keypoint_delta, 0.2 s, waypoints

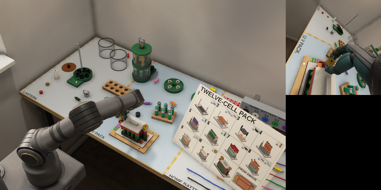R -88 1105 1020, 0 100 0, -46 0 89, 32, tips 12 17 105, 20 61 105, 6 61 105. Base. Camera 2029, 0 69 72, 100 0 0

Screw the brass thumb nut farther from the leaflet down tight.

R499500500498500504502500496t500501500i500500500m500499500
